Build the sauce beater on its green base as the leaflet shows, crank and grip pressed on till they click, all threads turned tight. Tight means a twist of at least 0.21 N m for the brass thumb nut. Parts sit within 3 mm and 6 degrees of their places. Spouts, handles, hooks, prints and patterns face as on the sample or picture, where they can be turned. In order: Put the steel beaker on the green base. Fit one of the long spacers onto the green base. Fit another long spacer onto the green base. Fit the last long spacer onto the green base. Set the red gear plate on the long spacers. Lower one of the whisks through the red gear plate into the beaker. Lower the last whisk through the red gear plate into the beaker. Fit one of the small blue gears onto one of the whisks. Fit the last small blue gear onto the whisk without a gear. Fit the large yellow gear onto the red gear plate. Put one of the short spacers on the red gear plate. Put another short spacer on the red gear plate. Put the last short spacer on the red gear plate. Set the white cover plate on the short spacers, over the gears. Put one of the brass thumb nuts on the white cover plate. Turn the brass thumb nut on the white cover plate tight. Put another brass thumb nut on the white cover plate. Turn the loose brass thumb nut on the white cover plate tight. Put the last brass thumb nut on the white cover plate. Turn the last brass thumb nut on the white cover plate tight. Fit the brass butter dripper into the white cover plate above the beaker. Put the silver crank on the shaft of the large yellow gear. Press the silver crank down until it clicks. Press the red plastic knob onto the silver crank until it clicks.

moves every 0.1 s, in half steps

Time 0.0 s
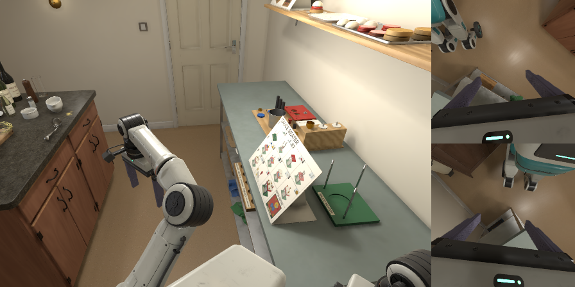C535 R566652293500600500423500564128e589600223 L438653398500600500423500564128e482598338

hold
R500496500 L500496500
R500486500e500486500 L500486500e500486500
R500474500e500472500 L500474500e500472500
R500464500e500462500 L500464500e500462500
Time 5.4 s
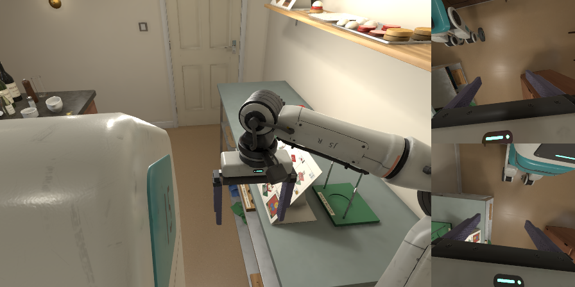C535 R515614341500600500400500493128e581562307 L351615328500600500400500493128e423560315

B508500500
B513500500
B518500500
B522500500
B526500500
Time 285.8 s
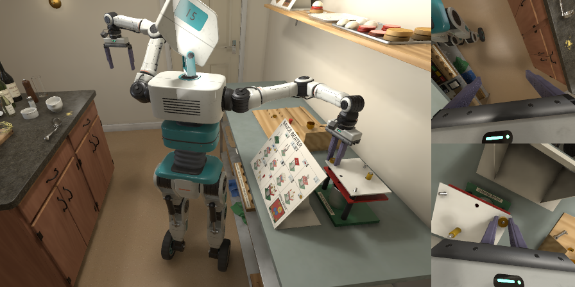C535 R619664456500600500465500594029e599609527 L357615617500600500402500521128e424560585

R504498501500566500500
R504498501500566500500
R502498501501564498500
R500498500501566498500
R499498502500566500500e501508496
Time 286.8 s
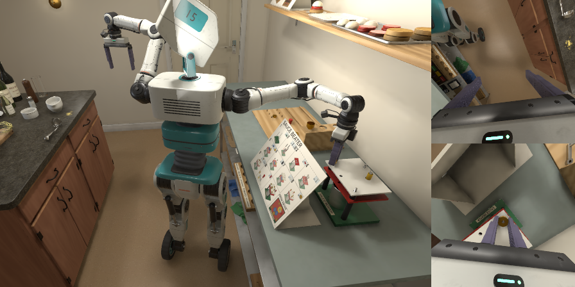C535 R620664456500600500567500574027e599610527 L357615617500600500402500521128e423561584

R500500500500492500500
hold
hold
hold
hold
R500500500500510500500
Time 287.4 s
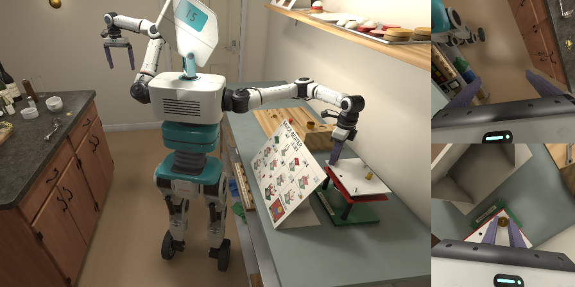C535 R620664456500600500566500575027e599610527 L357615617500600500402500521128e423561584

R500500500500524500500
R500500500500522500500
hold
hold
R499500502500506500513
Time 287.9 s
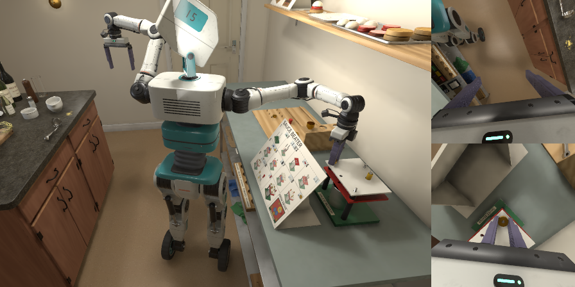C535 R620664456500600500572500569027e599610527 L357615617500600500402500521128e423561584

hold
hold
R500500500
hold
hold
hold
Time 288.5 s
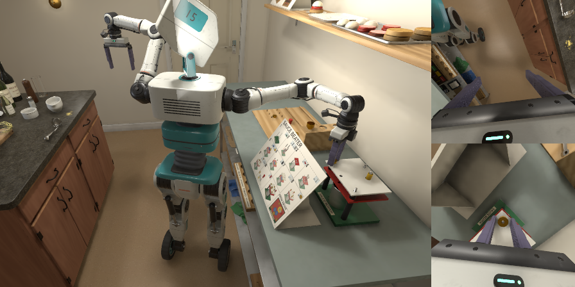C535 R620664456500600500574500567040e599610527 L357615617500600500402500521128e423561584

R500500500500458500500
R500500500500416500500
R500500500500402500500
R500500500500400500500
R500498500500400500500e500500500
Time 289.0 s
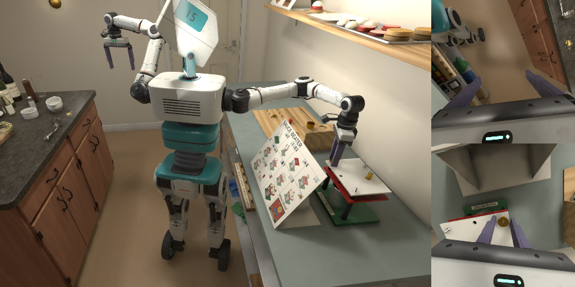C535 R620665456500600500513500599040e599609527 L357615617500600500402500521128e423561584

R500498500501400498500
R500500500501400498500
R500500500500400500500
R500500500500400500500
R500500500498406499500
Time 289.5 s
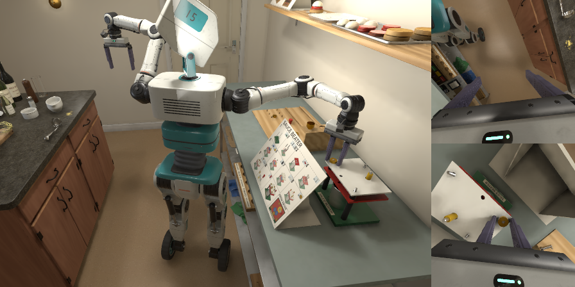C535 R620664456500600500426500568040e599607527 L357615617500600500402500521128e423561584

R500500500498442499500
hold
R500500500500498500500
hold
R500498500500500500504
R500484500
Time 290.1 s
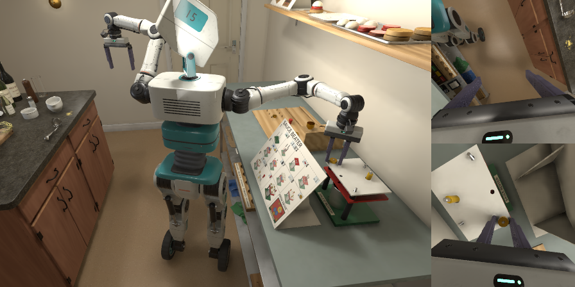C535 R620664456500600500411500546040e598607528 L357615617500600500402500521128e423561584

R500468500
R499460502
R502460507500498500500e496476501
R506478529500492500500e486460523
R508496555500486500500e479464548
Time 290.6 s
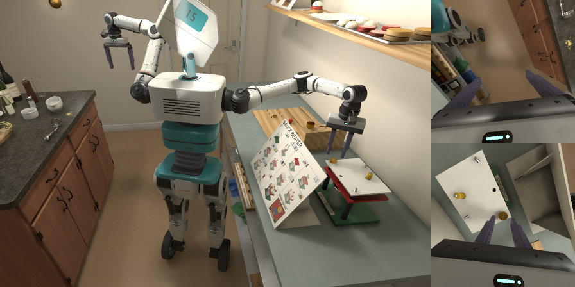C535 R620656459500600500410500544044e597602529 L357615617500600500402500521128e423561584

R513504580500480500500
R517506598500474500500
R519506605500472500500
R517508606500472500500
R513508605502472501500
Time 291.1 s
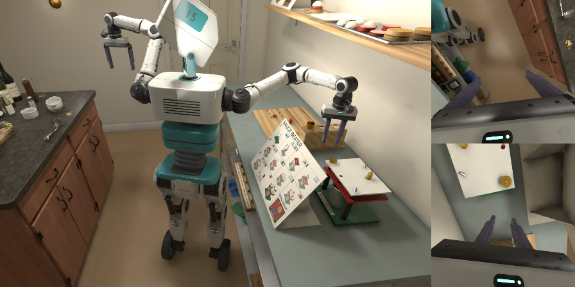C535 R624657482501600499403501524044e587599550 L357615617500600500402500521128e423561584

R510506606502472501500
R506506607502472501500
R502506606500472500500
R500506607500472500500
R498508606502470501500
